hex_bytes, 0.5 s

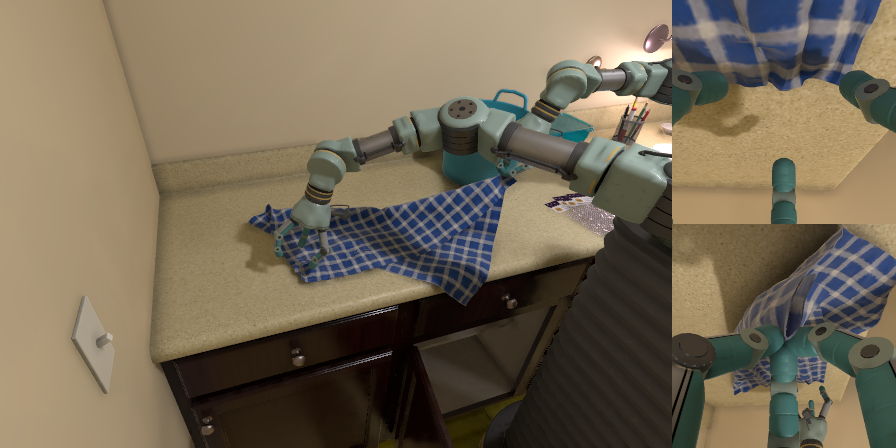R 433 485 906, -40 91 -7, -29 -20 -93, 0, tips 0 -9 144, 6 6 144, -4 2 143. L -85 614 727, -31 94 -12, 77 17 -62, 77, tips 0 47 147, 40 -24 147, -40 -23 147. Camera 674, 0 59 81, 100 -1 0

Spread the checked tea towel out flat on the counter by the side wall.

800800800800800800EC480080080080080080080080080080280A864800800800749800800800800800800800800800
